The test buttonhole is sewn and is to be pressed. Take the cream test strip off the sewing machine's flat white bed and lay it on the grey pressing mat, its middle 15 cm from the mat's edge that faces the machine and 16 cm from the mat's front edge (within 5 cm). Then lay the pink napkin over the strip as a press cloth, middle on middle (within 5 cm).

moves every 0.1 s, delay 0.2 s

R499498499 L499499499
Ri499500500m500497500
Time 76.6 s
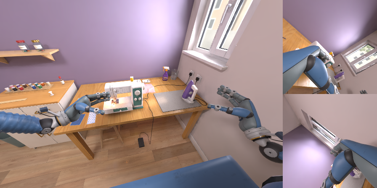C537 R623593369430494571570474566154t526483696i537667699m507668700r478668694e679554217 L440605371599503511511496401153t526517696i537333699m507332700r478331694e337525278

Ri496500500m500469498r500484502
Ri493500499m501431477r500434490
Ri492500499m503415440r502407454
Ri494501499m503440434r504423417 L499498498
Rm502476454r504466428
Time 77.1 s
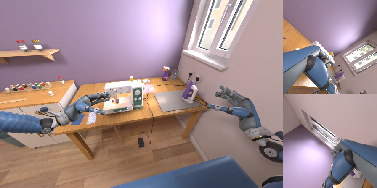C537 R622593369430494571570474566130t526483696i531666698m508611685r478619690e679554217 L440605371599503511511496401153t526517696i537333699m507332700r478331694e337525278

Ri499500500m501494482
Rm501498490r500500490
Rt500501500i500499500m501500493
R495499499501500498500t500509502i499491503 L496498499
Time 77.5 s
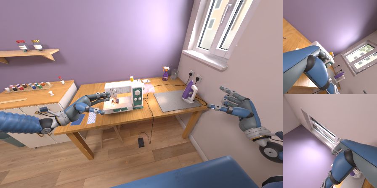C537 R623593369430494572570474566110t526482696i527668697m510570626r482564608e679554217 L440605371599503511511496401153t526517696i537333699m507332700r478331694e337524278

R487499499502499496500t500514502i499486502 L491498499500498500500
R474501500503498492500t500514501i500482501 L482497498500497500500
R460503501504497488500t500508500i500488500 L473497498500495500500
R447504502506496483500i500489500 L463496497500493500500
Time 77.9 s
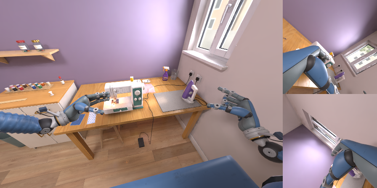C537 R621593369430495571570472566099t526490698i526658700m511570620r481564607e679554217 L439605371599503511511496401153t526517696i537333699m507332700r478331694e337524278

R437505503507495480500i500487500 L455496496500492500500
R433506504508495478500t500503498i500488500 L449495495501491500500e484500469
R432507504508495477500t500510500i500489500 L446494494501490499500e485498468
R432507504508494477500t500512500i500488500 L445494492501490499500e485500466
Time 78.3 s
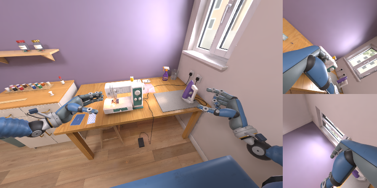C537 R606596370428503569561457566080t527499698i526640700m511570620r481564607e681556226 L429604371598504518518496402153t526517696i537333699m507332700r478331694e332524270

R432507504507494476500t500512500i500488500 L445494491500490499500e485501463
R431507505507493476500t500511500i500488500 L446494489500490499500e486502462
R429507505507493476500t500511500i501488500 L446494487500490500500
R429507505507494476500t500511500i501488500 L451495487501491500500
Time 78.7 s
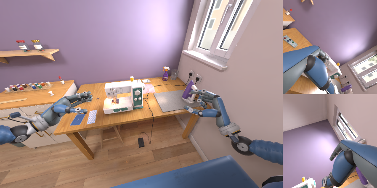C537 R581600372427518566542435563058t527513698i526623700m511570620r481564607e683557244 L408603370595504531531496405153t526517696i537333699m507332700r478331694e327524257

R428507505508494476500t500511500i501488500 L457495487501492500500
R428508505508494476500t500511500i500495500 L467496490501494499500
R428509506508494476500t500511500i500495500 L476496492501495499500
R428509506507494476500t500513500i500496500 L486497495
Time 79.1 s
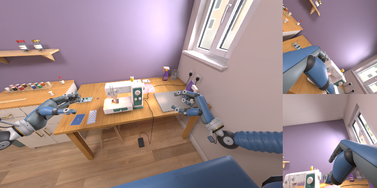C537 R558603374430532564518421559036t527527698i528608700m511570620r481564607e682553269 L393601367591504541541496409153t526517696i537333698m507332700r478331694e323524243

R428510506507494476500t500514500 L493497496
R429509506508494477500t500503499i500497499r500500499
R430509506508494477500t501508498i502490498m500500496r500501496 L500498498
R431509506508494477500t500501500i500499500m499500500r500500499e441485573
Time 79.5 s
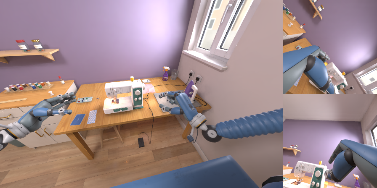C537 R538607376436543563495415553021t527540698i528604700m511570620r481564607e671547299 L388601366590503544544496410153t526517696i537333698m507332700r478331694e322525237

R430509507508495476500t501509499i501494499m500500498r500500498e435483570
R430510507508495476500t501514497i502489497m500500495r500500496
R429510508508494476500t499499500i499502500m500500501r500500502
R430510509508494477500t499495502i498509502
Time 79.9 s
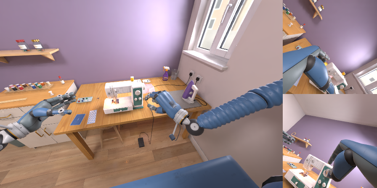C537 R515612379445554564469416544013t527546697i529599699m511570618r481565605e653542325 L388601365590503544544497410153t526517696i537333698m507332700r478331694e322526236

R430510510508494477500
R431511510508495477500m500500502e412472541 L501497498
R432511511508495477500e409472533 L501497498
R433512512508495477500e407472525
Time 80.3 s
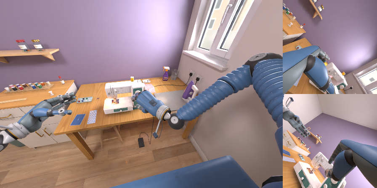C537 R490618383459562567442426533014t527546698i528602700m511570619r481565607e626535344 L388602365590503544544496410153t526517696i537333698m507332700r478331694e322526236

R433512513508494477500i500501500e407470518
R433512515508494477500e406471510
R433513517508494477500e405472503
R434514519508495477500e406476497
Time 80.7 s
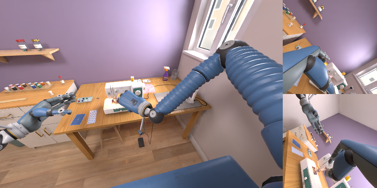C537 R468623388473565571422442523014t527546698i528603700m511570620r481565607e596525354 L388601365590503544544496410153t526517696i537333698m507332700r478331694e322526236

R436515520508495478500
R438515523508495478500
R440518526508494478500
R445517528507494479500e418496477
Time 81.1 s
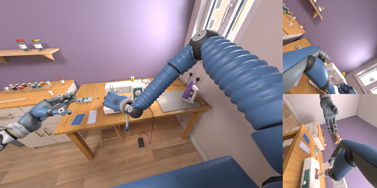C537 R447629395487564576408464514015t527546698i528603700m511570620r481565607e565516354 L388601365590502544544497410153t526517696i537333698m507332700r478331694e323526236

R451516529506495481500e428503477
R462512525505496485500
R472508519504496490500
R484503512503497495500
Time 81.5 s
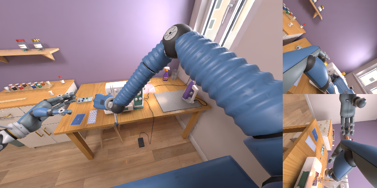C537 R431636403498560580401486508015t527546698i528603700m511570620r481565607e536512347 L389601365590503544544496410153t526517696i537333698m507332700r478331694e323526236

R493499506
hold
hold
hold
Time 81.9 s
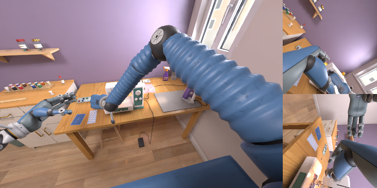C537 R424639408502557582400497505015t527546698i528603700m511570620r481565607e525513342 L389601365590503544544497410153t526517696i537333698m507332700r478331694e323525235

hold
hold
R502498500500500500500
L502497498
R504497500 L502496498
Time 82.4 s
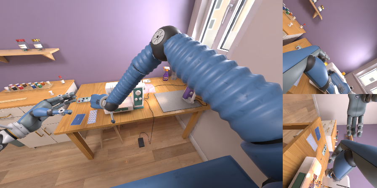C537 R424638409501557582400496504015t527546698i528603700m511570620r481565607e526514342 L389601365590503544544497410153t526517696i537333698m507332700r478331694e323525235

L502496498
hold
hold
hold
R500503502
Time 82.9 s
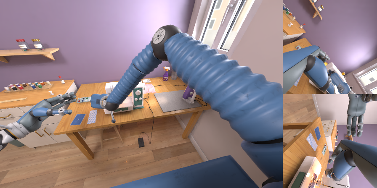C537 R424638409501557582400496504015t527546698i528603700m511570620r481565607e526513343 L389601365590503544544496410153t526517696i537333698m507332700r478331694e323525235

R498509506
R496519512
R494527517500501501500
R493533519e494547508
R493535520e493550507
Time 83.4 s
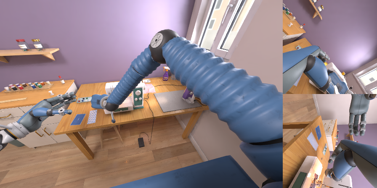C537 R423642412502557582400496505015t527546698i528603700m511570620r481565607e525516343 L389601365590503544544497410153t526517696i537333698m507332700r478331694e323525235

R495533516
R498529510501499502500
R499523504
R501517500
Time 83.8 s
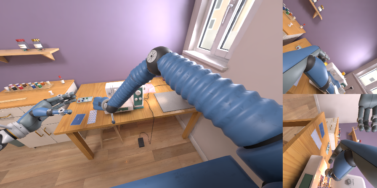C537 R421654418503558582400496506015t527546698i528603700m511570620r481565607e523529344 L389601365590503544544496410153t526517696i537333698m507332700r478331694e323525235

R501512499
R502509499
R502506499
hold
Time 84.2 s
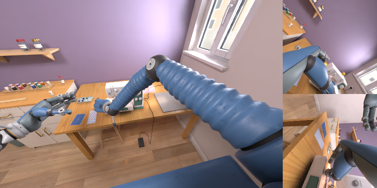C537 R420659419501557582400495505014t526546698i528603700m511570620r481565607e522537345 L389601365590503544544497410153t526517696i537333698m507332700r478331694e323525235

R502503499499500500500
Rt504500500
Rt505499500
hold
Rt504505500i501496500
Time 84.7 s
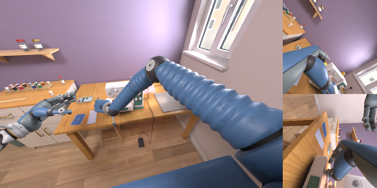C537 R420660419501557582400494505014t523547698i528603700m511570620r481565607e522538346 L389601365590503544544497410153t526517696i537333698m507332700r478331694e323525235

Rt503504500
Ri501495500
Rt503504500i501495500
Ri501494500
Ri501494500
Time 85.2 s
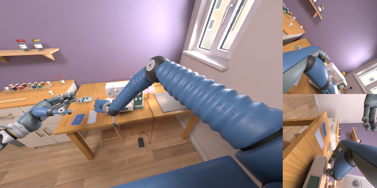C537 R420660419501557582400494505011t524549698i528602700m511570620r481565607e522538346 L389601365590503544544497410153t526517696i537333698m507332700r478331694e323525235

Rt502504500i501493499
Ri501492499
Rt502504500i501492499
R502504498t501504500
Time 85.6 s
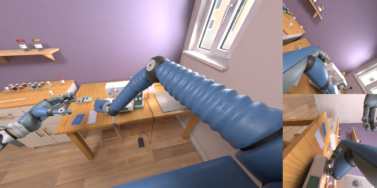C537 R420660419501557582400494505005t525552698i529598701m511570620r481565607e522538346 L389601365590503544544497410153t526517696i537333698m507332700r478331694e323525235

Ri501493499
Rt501503500i501493499
Rt501504500i501493499
Ri501493499
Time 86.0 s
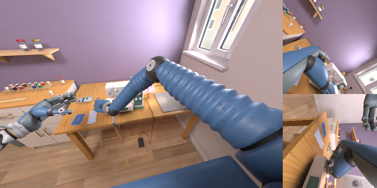C537 R420660419501557583400494505000t525556698i529593701m511570620r481565607e522538346 L389601365590503544544497410153t526517696i537333698m507332700r478331694e323525235

Rt501504500
Rt500504500i500497499
Rt500505500
Rt500506500
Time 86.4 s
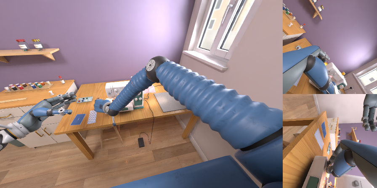C537 R420660419501556583400493505000t526559698i530590701m511570620r481565607e522538346 L389601365590503544544497410153t526517696i537333698m507332700r478331694e323525235

Rt501507499
Rt501508499
Rt501504499i501496499
Rt501511496i502487496m500500497r500500497
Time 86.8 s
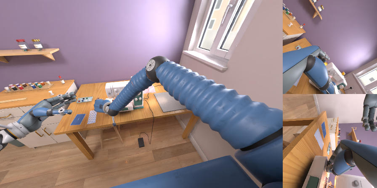C537 R420660420501557582400494505000t526562699i529591701m511570620r481565607e522538346 L389601365590503544544497410153t526517696i537333698m507332700r478331694e323525235

R503505498t503520493i504478493m500499495r500500495
Rt503526491i505472490m500499495r500500495
Rt503525491m500500495r500500495
Rm500500495r500500495
